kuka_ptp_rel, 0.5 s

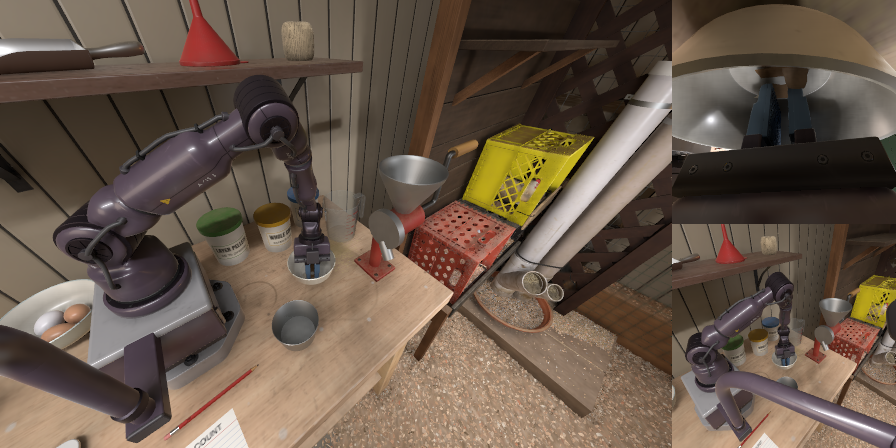R joints 25 56 27 115 -61 44 -11, 313 -47 25, -21 -24 -95, 87 -49 -7, 12. Camera 121 -412 537, 47 62 -63, 80 -60 0

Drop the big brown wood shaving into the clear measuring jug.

PTP_REL {A1 -0.26, A2 -0.19, A3 -0.22, A4 0.41, A5 -0.40, A6 -0.40, A7 0.66}
GRIP(13.2)
